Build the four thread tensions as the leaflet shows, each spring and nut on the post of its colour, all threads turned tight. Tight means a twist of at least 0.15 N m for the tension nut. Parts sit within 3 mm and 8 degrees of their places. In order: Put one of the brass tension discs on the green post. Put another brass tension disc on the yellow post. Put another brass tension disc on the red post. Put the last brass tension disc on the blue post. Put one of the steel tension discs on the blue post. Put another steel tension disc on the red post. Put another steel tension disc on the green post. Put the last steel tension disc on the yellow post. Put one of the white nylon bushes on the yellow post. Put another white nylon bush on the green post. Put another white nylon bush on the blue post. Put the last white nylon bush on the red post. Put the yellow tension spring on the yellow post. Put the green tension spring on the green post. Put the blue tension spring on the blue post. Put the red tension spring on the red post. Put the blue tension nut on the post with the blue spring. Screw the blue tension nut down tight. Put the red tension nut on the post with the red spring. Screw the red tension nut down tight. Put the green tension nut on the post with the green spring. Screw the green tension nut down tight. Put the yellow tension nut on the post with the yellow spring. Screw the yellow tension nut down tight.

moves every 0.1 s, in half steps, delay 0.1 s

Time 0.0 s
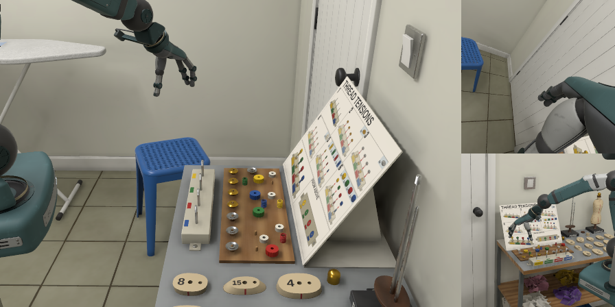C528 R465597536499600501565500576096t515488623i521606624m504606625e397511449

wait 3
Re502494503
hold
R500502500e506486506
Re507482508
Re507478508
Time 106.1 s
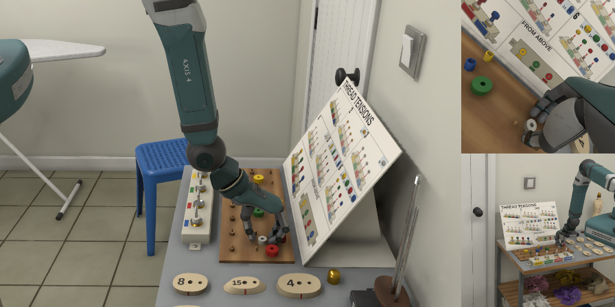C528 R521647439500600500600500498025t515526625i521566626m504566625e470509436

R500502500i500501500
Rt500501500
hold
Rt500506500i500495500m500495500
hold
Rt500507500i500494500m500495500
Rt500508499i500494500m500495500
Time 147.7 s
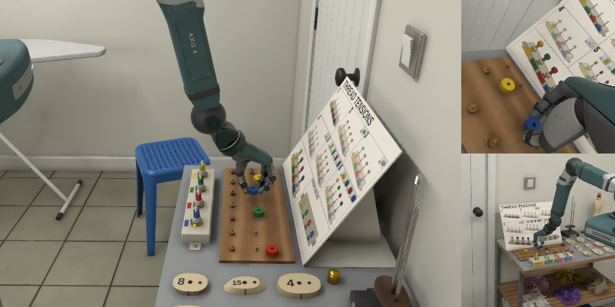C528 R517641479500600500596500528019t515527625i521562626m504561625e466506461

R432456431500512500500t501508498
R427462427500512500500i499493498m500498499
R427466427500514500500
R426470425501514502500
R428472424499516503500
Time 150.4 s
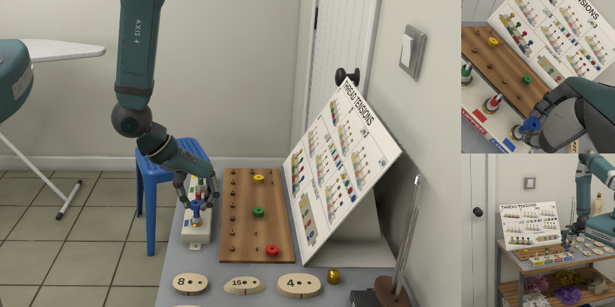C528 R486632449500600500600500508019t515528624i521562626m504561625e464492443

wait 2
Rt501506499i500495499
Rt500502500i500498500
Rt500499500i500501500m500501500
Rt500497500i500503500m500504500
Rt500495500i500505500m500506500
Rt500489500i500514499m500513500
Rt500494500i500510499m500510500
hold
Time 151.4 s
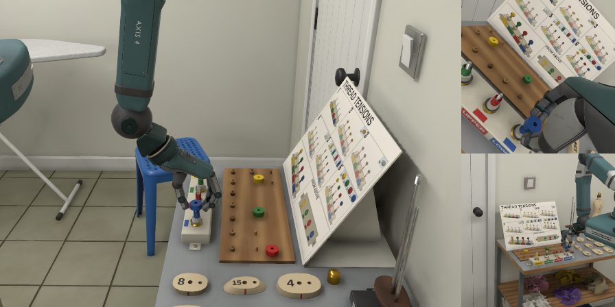C528 R486633449500600500600500508032t515522625i521569626m505568625e464492443

Ri500501500
hold
R502500496
R511502482500506500500t501501500i500499500
R520504470501510502500
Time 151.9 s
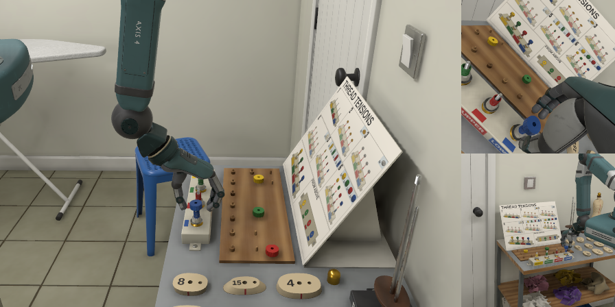C528 R486633448501600500600499507041t515519624i521575625m505574625e464492443

R523504484500504500500
R517500506500498500500
R506498515500496500500
R500500512500496500500
R497500511500496500500
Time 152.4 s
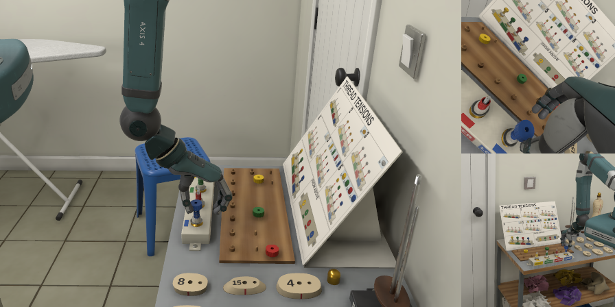C528 R490633447500600500600500506043t511517624i521574625m505574625e464493441

R498500513t505504500
R499500514500498500500t506505500
R501500513500496500500t507506500
R504498511t507507499
R509498511502498499500t505508499
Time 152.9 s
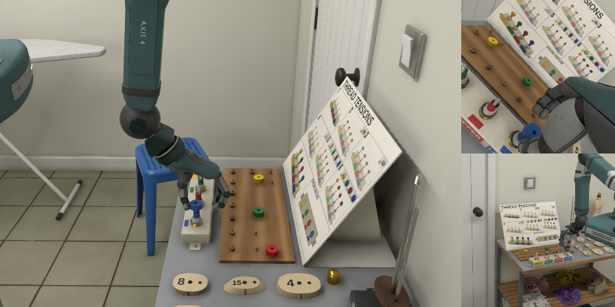C528 R489633450499600500600501509044t515515625i521574625m505574625e464493444

R509498511t504509499
R510500510499498498500t502510499
R511500507t500509499
R513500506500498500500t498508499
R514498504t496507499
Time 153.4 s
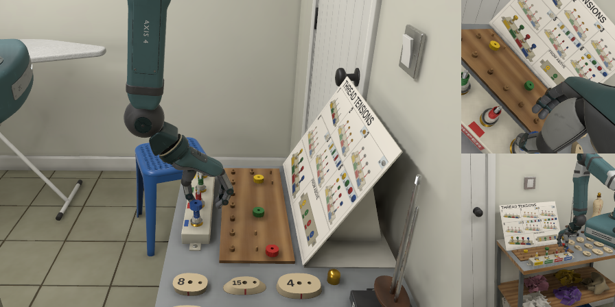C528 R491633452500600500599500511039t521520624i521574625m505574625e464493445

R513498502t495506499
R513500499t494504499
R511500496500502500500t493502500
R510500494t493500500
R509500492t492498500
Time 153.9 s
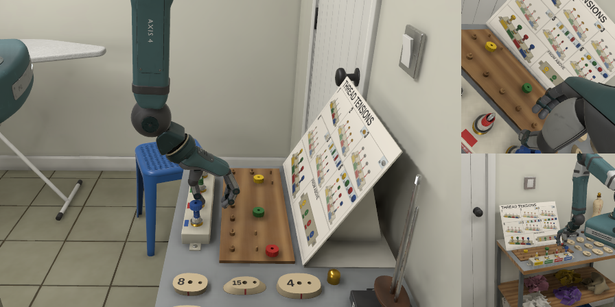C528 R494633452500600500600500510033t519526624i521574625m505574625e464493445

R507500492500502500500t492495500
R504500491t492494500
R501502490500502500500t493492501
R498502489500502500500t495491501
R496502489500502500500t497490501
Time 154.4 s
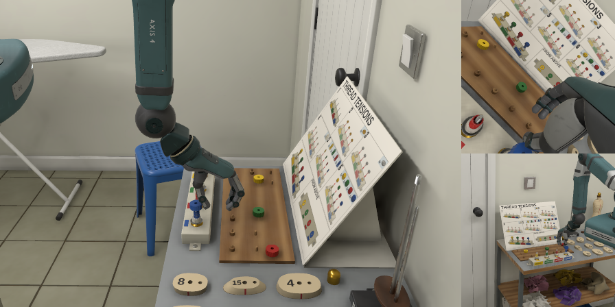C528 R496633449500600500600500508034t512526623i521574625m505574625e464492443

R493502488500504500500t499489501
R490502487t500489501
R488502491500502500500t501489501
R486502492500502500500t502489501
R484502493t504489501
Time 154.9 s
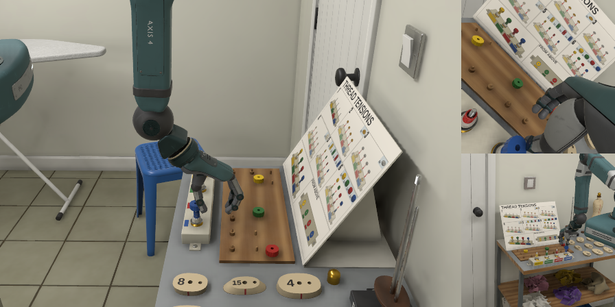C528 R496633447500600500600500505037t509522624i521574625m505574625e464492441

R484502493t506489501
R485502495500502500500t507491500
R485502497t508493500
R486502499500500500500t509496500
R488500503t509500501
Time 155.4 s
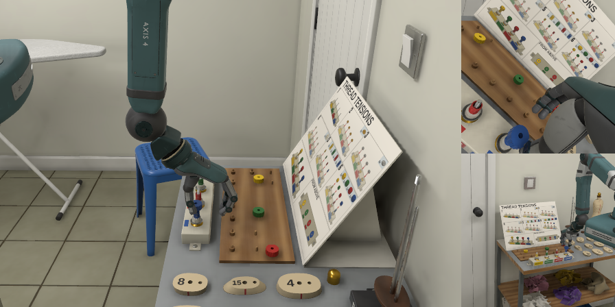C528 R492633446500600500600500505047t511512624i521574625m505574625e464493441

R489500504t508503501
R490500506500498500500t507505500
R492500507t506507500
R494500510500498500500t505507500
R497500511500498500500t503508500
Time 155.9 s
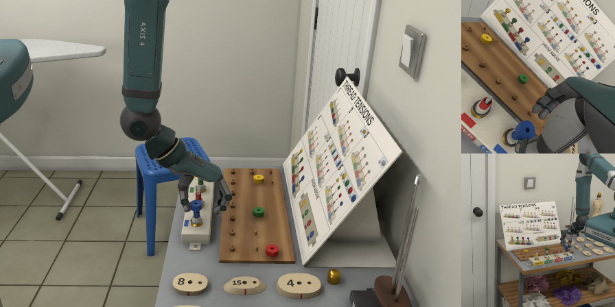C528 R489633447500600500600500506047t517513625i521574625m505574625e464493442

R500500512500498500500t503508499
R501500513500498500500t502509499
R503500512500498500500t501509499
R506498510500498500500t500509499
R509498511499498498500t499509499
